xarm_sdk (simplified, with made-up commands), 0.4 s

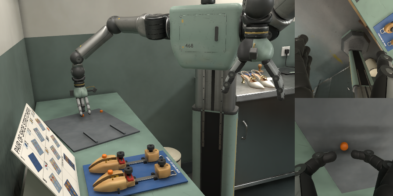R 91 -726 893, 2 3 -100, 65 76 4, 25, tips 0 -22 129, 23 102 129, 0 20 131, -23 101 131. L 498 254 1207, 0 0 -100, 0 -100 0, 126, tips 0 76 145, 23 -74 147, 0 -74 147, -23 -74 147. Base. Camera 1325 354 1429, -85 -45 -29, -45 89 -4
right.set_servo_cartesian([91.3, -725.7, 892.7, 178.0, -0.1, 139.2])
right.set_gripper_position(168)
right.move_thumb(0.0, -22.3, 129.0)
right.move_index(23.0, 102.4, 129.0)
right.move_middle(0.0, 20.3, 131.0)
right.move_ring(-23.0, 101.1, 130.6)
left.set_servo_cartesian([497.8, 254.4, 1206.6, -180.0, 0.1, 0.0])
left.set_gripper_position(850)
left.move_thumb(0.0, 75.7, 144.9)
left.move_index(23.0, -74.0, 146.6)
left.move_middle(0.0, -74.0, 146.6)
left.move_ring(-23.0, -74.0, 146.6)
base.move(0.0, 0.0, 0.0)

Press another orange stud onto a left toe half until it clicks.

right.set_servo_cartesian([92.2, -725.9, 888.5, 178.2, -0.6, 139.2])
right.set_gripper_position(167)
right.move_index(23.0, 101.9, 129.7)
right.move_middle(0.0, 20.4, 131.1)
right.move_ring(-23.0, 103.0, 128.8)
left.set_servo_cartesian([497.6, 254.5, 1206.7, -180.0, 0.2, 0.0])
base.move(0.1, 0.0, 0.0)
